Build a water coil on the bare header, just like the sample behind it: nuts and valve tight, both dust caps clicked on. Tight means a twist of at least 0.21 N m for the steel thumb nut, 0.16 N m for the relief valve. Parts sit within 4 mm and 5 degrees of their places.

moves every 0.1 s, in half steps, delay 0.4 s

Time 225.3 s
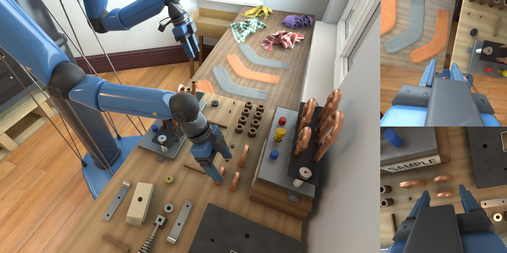C549 R519640332545587479459500409074e416584366 L500622458534593484458500409040e404591478

R500542502
R500532500
R498516500
R498504500
hold
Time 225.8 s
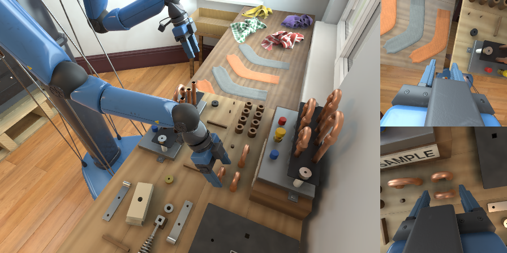C549 R519650332545587479459500409074e417583366 L500622458534593484458500409040e404591478

R500498500500500500460
R500498500500500500460
R500500500500500500460
hold
R500500500500500500460
R500500500500500500490
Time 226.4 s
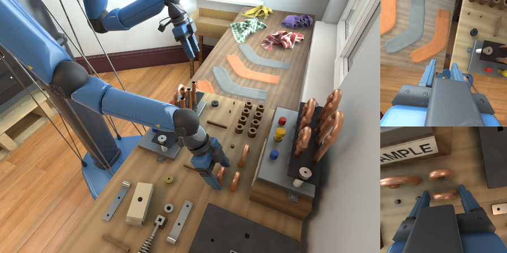C549 R519654332545587479459500409074e418583366 L500622458534593484458500409040e404591478

R500500500500500500490
R500500500500500500490
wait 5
R500494500
R502488500
R502484500
R500482500
R500482500
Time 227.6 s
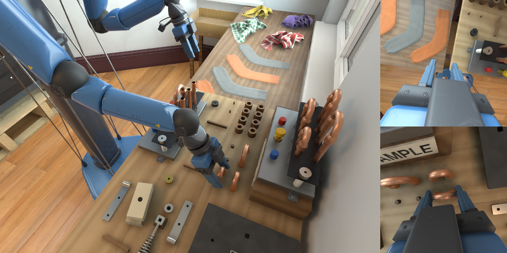C549 R519653332545587479459500409060e418583366 L500622458534593484458500409040e404591478

R500480500
R500468500
R498450502
R493428507
R483412518
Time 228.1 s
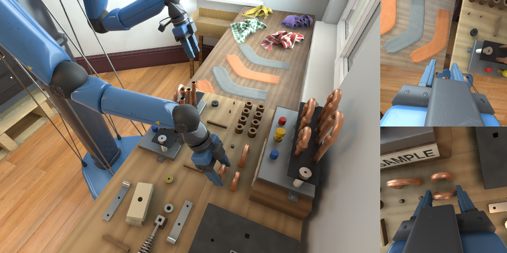C549 R519650332546586479459500409060e417583366 L500622458534593484458500409040e404591478

R466418537
R449434555
R437444563
R435448567
R437452567
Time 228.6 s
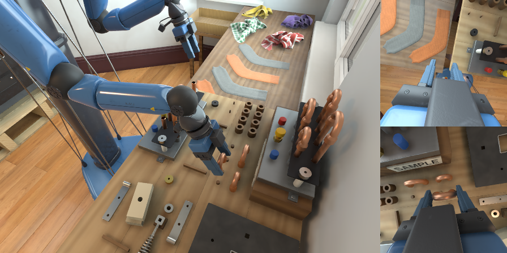C549 R517634334546586479459500409060e414585368 L500622457534593484458500409040e404591478

R437452567
R437452567
R437452567
R437452565
R439454563
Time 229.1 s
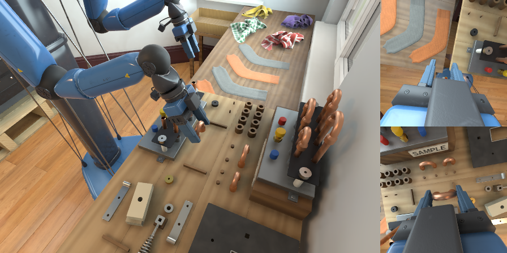C549 R501617351546586479459500409060e399590374 L500622458534593484458500409040e404591478

R445466556
R454486549
R468524533
R483558518
R493572509
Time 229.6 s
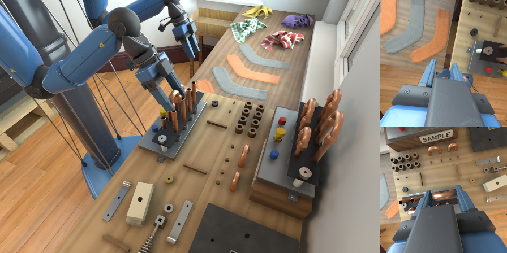C549 R484604368546586479459500409060e388593378 L500622458534593484458500409040e404591478

R497572504
R498560500
R500544500
R500524500
R500510500
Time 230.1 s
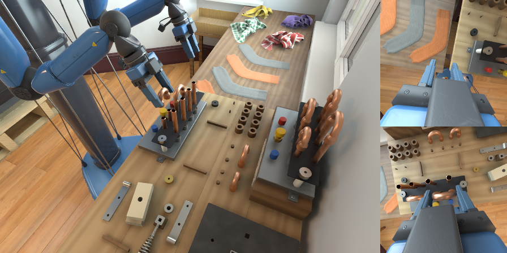C549 R476612376545587479458499409060e377593378 L500622458534593484458500409040e404591478

hold
hold
hold
hold
hold
